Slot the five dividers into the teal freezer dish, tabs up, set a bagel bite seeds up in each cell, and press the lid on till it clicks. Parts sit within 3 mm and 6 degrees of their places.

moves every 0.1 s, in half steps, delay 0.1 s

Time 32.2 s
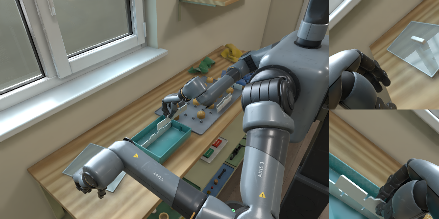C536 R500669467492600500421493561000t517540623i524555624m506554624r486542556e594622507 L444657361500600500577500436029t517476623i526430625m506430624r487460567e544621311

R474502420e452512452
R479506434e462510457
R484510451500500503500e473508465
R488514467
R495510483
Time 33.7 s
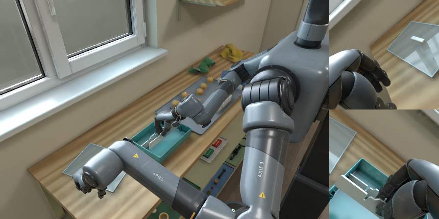C536 R494675448490599500420492560000t517540623i524555624m506554624r486542556e585626496 L444657361500600500577500436029t517476623i526430625m506430624r487460567e543621311

R501510501504500496500t503516494i499489496
R500512500506500494500
R497514497506500494500
R499516499
R499518499
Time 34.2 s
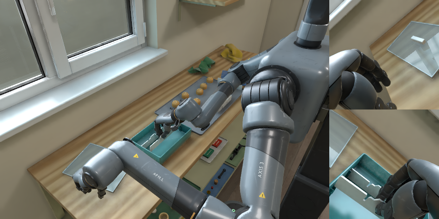C536 R494679448494600504420492559000t517540623i524554624m506554624r486542556e583626494 L444657361500600500577500436029t517476623i526430625m506430624r487460567e543621311

R501520499
R501522499
R500526500e499502496
R500526500e497500497
R500522500
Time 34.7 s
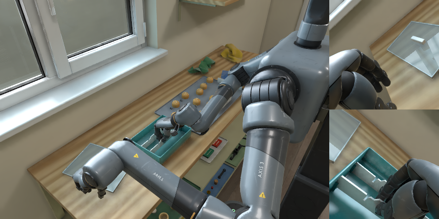C536 R494685448494600504420492559000t517540623i524554624m506554624r486542556e584627492 L444657361500600500577500436029t517476623i526430625m506430624r487460567e543621311

R500518500
R500514500
R501508501
R503508500
hold
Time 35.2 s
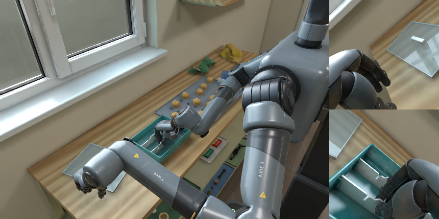C536 R494688448493600504420492559000t517540623i524554624m506554624r486542556e584628492 L444657361500600500577500436029t517476623i526430625m506430624r487460567e543621311

hold
R501506501501500499500t501508497i500495498m500496498
R501504501t500501500i500499500m500499500
Rt500499500i500501500m500501500
R500502500t500499500i500502500m500502500
Rt500498500i500502500m500503500
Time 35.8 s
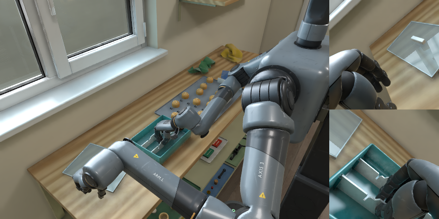C536 R494688448493600505420492559001t517538623i524555625m506555624r486542556e584628492 L444657361500600500577500436029t517476623i526430625m506430624r487460567e543621311

R501494499t500498500i500503500m500503500
R503478500t500494500i501506500m500505500r500499504
R503458503m500505500r500498506
R509440516500508500500r500497507
R523432533500516500500r500499506e511488529
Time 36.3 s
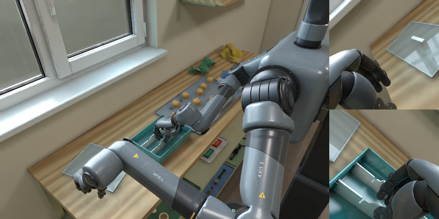C536 R495680449494600505421492561013t517532623i525562625m506562624r487540562e584627494 L444657361500600500577500436029t517476623i526430625m506430624r487460567e543621311

R542448556499522499500r500500504e529492539
R556468576499526499500r500501503e548498545
R564486585499528499500r500500502e558504544
R567496588500528497500e564504541
R567502588500528497500e567502539
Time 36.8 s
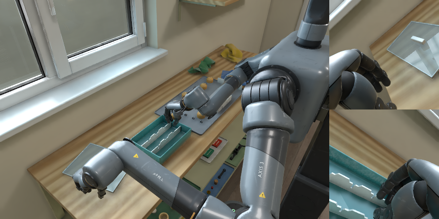C536 R507672466495600505435493576014t517532623i525562625m506562624r487540566e593626503 L444657362500600500577500436029t517476623i526430625m506430624r487460567e543621311

R566502587499530499500e568498534
R567502588499530499500e569496531
R567500588500528497500e570492530
R567502588500528497500e570490527
R566500587499528499500e569486523
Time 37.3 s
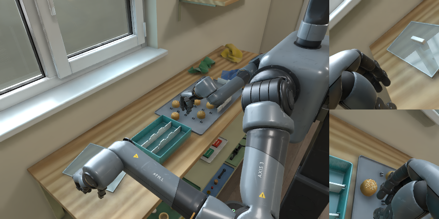C536 R525672489497600505457495590014t517532623i525562625m506562624r487540567e612625513 L444657362500600500577500436029t517476623i526430625m506430624r487460567e543621311

R566500587499528499500e569482520
R566500587501528499500e566478517
R566502587501528499500e566476514
R566500587499528499500e563474512
R566500587499528499500e562472510
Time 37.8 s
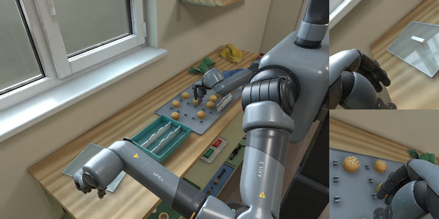C536 R544672515499600504484496599014t517532623i525562625m506562624r487540567e635619519 L444657361500600500577500436029t517476623i526430625m506430624r487460567e543621311

R566500587500528500500e558468509
R566500587500528500500e555466506
R566500587499528499500e551466504
R567500585499528499500e547466503
R566500587500528500500e542466501
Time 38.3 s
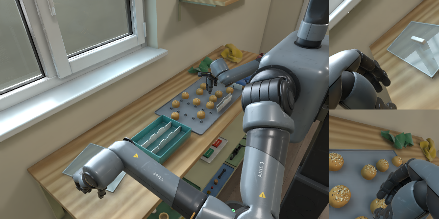C536 R560672536500600502507498600014t517532623i525562625m506562624r487540567e647611520 L444657361500600500577500436029t517476623i526430625m506430624r487460567e543621311

R566498587500528500500e537466501
R566498587500528500500e531466501
R566500587500528500500
R567500588500528500500
R568500587500528500500
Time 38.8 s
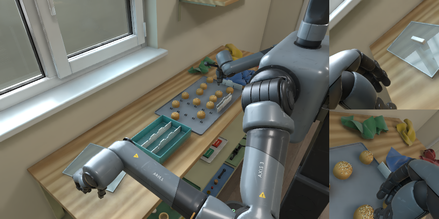C536 R580672562500600501536499593014t517532623i525562625m506562624r487540567e657601520 L444657361500600500577500436029t517476623i526430625m506430624r487460567e543621311

R567500585500528500500
R563500581500528500500e507482502
R559502577500526500500
R551508568500522500500
R540514553500518500500
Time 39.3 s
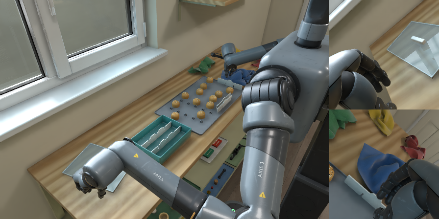C536 R595672581500600501556499583014t517532623i525562625m506562624r487540567e659598520 L444657361500600500577500436029t517476623i526430625m506430624r487460567e543621311

R529520536500514500500
R518524522500510500500
R508518509
hold
hold
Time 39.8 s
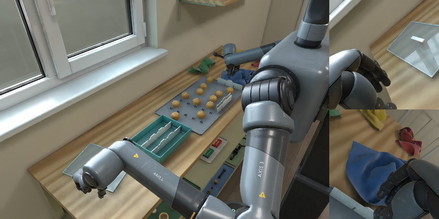C536 R600677589500600500563500578014t517532623i525562625m506562624r487540567e657601520 L444657362500600500577500436029t517476623i526430625m506430624r487460567e543621311

hold
R503522497
R503546497500502500500
R503552497
R500542500
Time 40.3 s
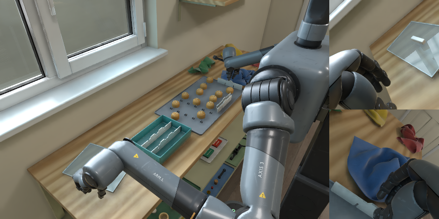C536 R600684588500600500564500577014t517532623i525562625m506562624r487540567e655605520 L444657362500600500577500436029t517476623i526430625m506430624r487460567e544621311

R501524499
hold
R500500500
hold
Rt500502500i500497500m500498500
Rt500504500i500495500m500496500
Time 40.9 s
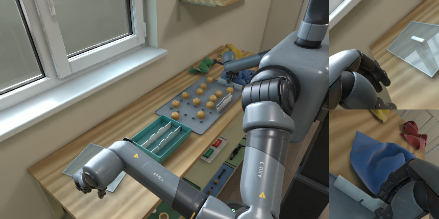C536 R601687588500600500564500577014t517532623i525562625m506562624r487540567e655607519 L444657361500600500577500436029t517476623i526430625m506430624r487460567e543621311

Rt500504500
Rt500504500i499495500m500496500
Rt500504500i500495500m500496500
Rt500504500i499495500m500496500
Rt500504500i500495499m500496500
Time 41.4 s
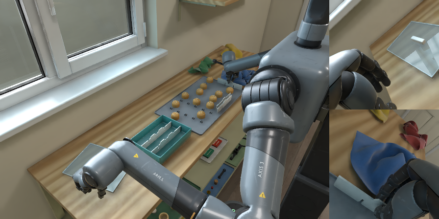C536 R601687588500600500564500577002t517537623i524555625m506556624r487540567e655607519 L444657361500600500577500436029t517476623i526430625m506430624r487460567e543621311

Rt500499500i500499499m500496500
Rt501507498i500496499m500498499r500500499
Rt502515494i499493497m500496497r500500497
R500496500t503521491i499490496m500494495
R500478500t502519493m500493496r500500497
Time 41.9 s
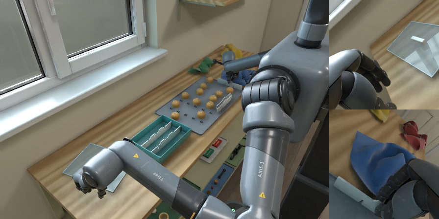C536 R601687588500600500564500577000t517538623i524554625m506554624r487540566e655607519 L444657361500600500577500436029t517476623i526430625m506430624r487460567e543621311

R499456499i499489496m500492496r500500497e514468506
R496432493500496500500r500500497
R486418483500488500500r500500497
R463434455499470499500
R441460429500452497500r500501497
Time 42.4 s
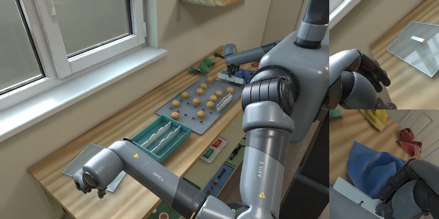C536 R598672585500600501559500581000t516540623i524554625m506554624r487540560e660597520 L444657362500600500577500436029t517476623i526430625m506430624r487460567e543621311

R429482416501444499500
R426496413500444500500
R424502412500444500500r500501498e503494500
R426502410500444500500
R427500412500444500500
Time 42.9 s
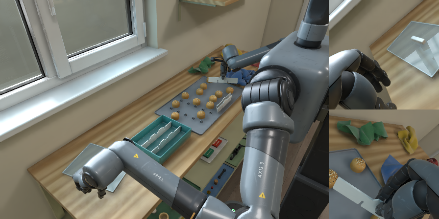C536 R579669562501600502511498599000t516540623i524554625m506554624r487542557e662594520 L444657361500600500577500436029t517476623i526430625m506430624r487460567e543621311

R427500412499444501500
R426500413500444503500
R426500413501442501500
R427500412501442501500e479522504
R429500413500444503500e473518506
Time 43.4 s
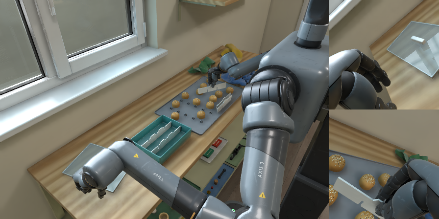C536 R560669539499600503459497591000t516540623i524554625m506554624r487542556e658600520 L444657361500600500577500436029t517476623i526430625m506430624r487460567e543621311

R429500413499444501500
R427500412500444500500
R426500413501444501500
R427500415500444503500
R427500415499444501500e446518510
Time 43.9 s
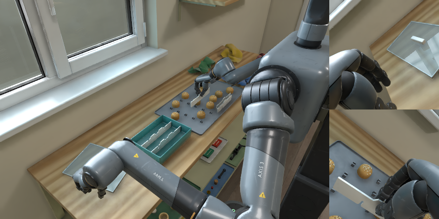C536 R540669515497600503419496559000t516540623i524554625m506554624r487542556e648608522 L444657361500600500577500436029t517476623i526430625m506430624r487460567e543621311

R427500415499444501500e439514511
R427500415500444503500e433512508
R427500415500444503500
R427498415499444501500
R427498412499444501500
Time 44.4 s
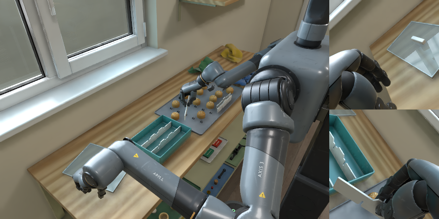C536 R521669492495600502401495510000t516540623i524554625m506554624r487542556e628611523 L444657361500600500577500436029t517476623i526430625m506430624r487460567e543621311

R426500413499444501500
R427500415499444501500
R427498415497444503500
R427498415497444503500
R427500417499446501500
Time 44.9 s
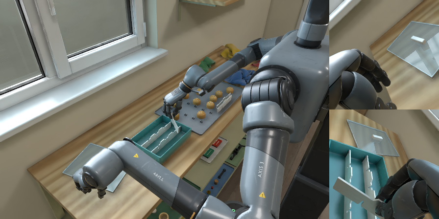C536 R503669470494600498407494463000t516540623i524554625m506554624r487542556e607609522 L444657361500600500577500436029t517476623i526430625m506430624r487460567e544621311

R430502423499450501500
R439506433497456500500
R452512446497464500500
R468518461499472501500
R481522477499478501500t503517493i499488495m500493497r500501500
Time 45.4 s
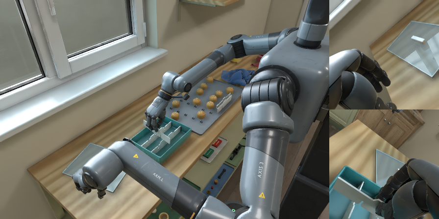C536 R487671450495600494432493427000t516540623i524554625m506554624r487542556e581602511 L444657361500600500577500436029t517476623i526430625m506430624r487460567e544621311

R490514490500488500500
hold
R500500500501500501500
hold
hold
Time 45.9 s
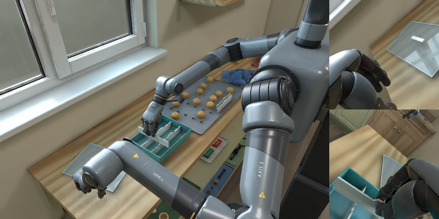C536 R484674447495600494440492420000t516540623i524554625m506554624r486543556e577603506 L444657361500600500577500436029t517476623i526430625m506430624r487460567e543621311

R501498499496504498500
R501498499493508498500
R501504499e500496503
R500510500e499498499
R499514501
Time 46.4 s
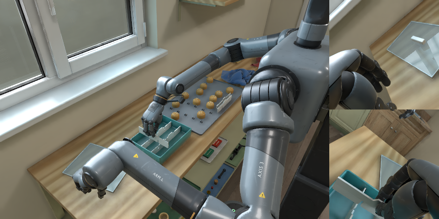C536 R484674447496600491437490423000t516540623i524554625m506554624r486543556e577603507 L444657362500600500577500436029t517476623i526430625m506430624r487460567e543621311

R500516500
R501518499
R503518500
R501520501
R500520500
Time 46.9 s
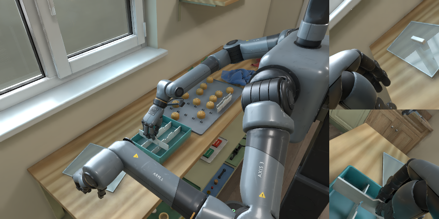C536 R484679447496600491437490423000t516540623i524554625m506554624r486543556e577606505 L444657361500600500577500436029t517476623i526430625m506430624r487460567e543621311

R500522500
R500524500
R501524499
R500522500
R500518500
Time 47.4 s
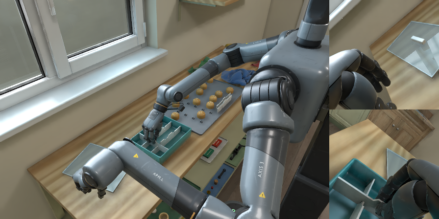C536 R484685447496600491437490423000t516540623i524553625m506554624r486543556e577609503 L444657361500600500577500436029t517476623i526430625m506430624r487460567e543621311

R500514500
R500508500
R501506501
hold
hold
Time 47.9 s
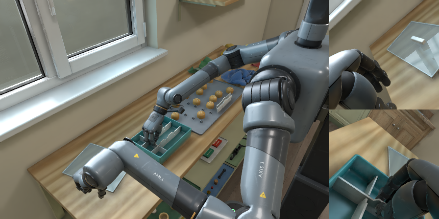C536 R484687447495599491437490423000t516540623i524553625m506554624r486543556e577610502 L444657361500600500577500436029t517476623i526430625m506430624r487460567e543621311

Rt502509497i500494498m500496498
R501504501t500499500i500499500m500499500
R501502501i500501500m500501500
Rt500499500i500502500m500502500
R501500501t500499500i500503500m500503500
R501496501t500498500i500503500m500503500
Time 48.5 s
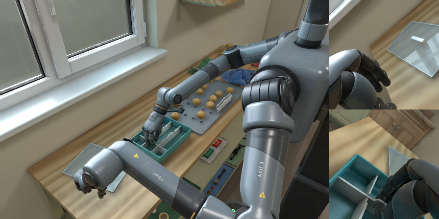C536 R484687447496600491437490423002t516537623i524555625m506556624r486543556e577610502 L444657361500600500577500436029t517476623i526430625m506430624r487460567e543621311

R500478500t500494500i501507500m500506500r500499504
R503458503500502500500r500499505
R515440513501510499500r500499505e517462541
R530434529501520499500r500499505e537456559
R554448551501528499500r500499505
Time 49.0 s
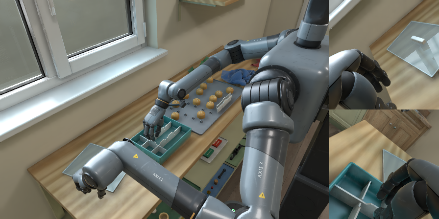C536 R486678449496600492433491426014t516532623i525563625m506562624r487542562e578606507 L444657361500600500577500436029t517476623i526430625m506430624r487460567e544621311

R573470566500534500500r500499504
R582488571499536499500
R582498574500536497500
R582502574502536496500r500500501
R582502574503534497500
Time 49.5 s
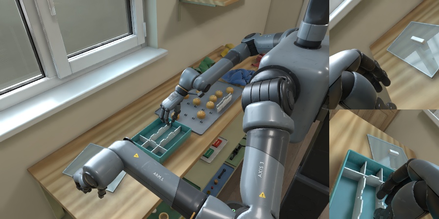C536 R508671469494600495412493454015t516532623i525563625m506562624r487540566e608604524 L444657362500600500577500436029t517476623i526430625m506430624r487460567e543621311

R581502577501534499500
R581502577500536497500
R583504576502536496500
R583504576502536496500e598478498
R581502577500536497500e594468494
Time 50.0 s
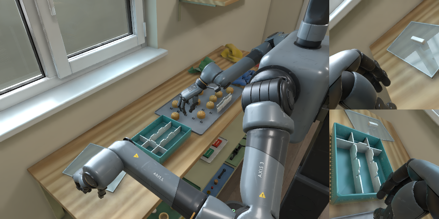C536 R529672489495600498401495485015t516532623i525563625m506562624r487540567e636602526 L444657362500600500577500436029t517476623i526430625m506430624r487460567e543621311

R580502576500536497500e589464490
R582504574502536496500
R580502576502536496500
R580500576500534497500
R582502574500534497500
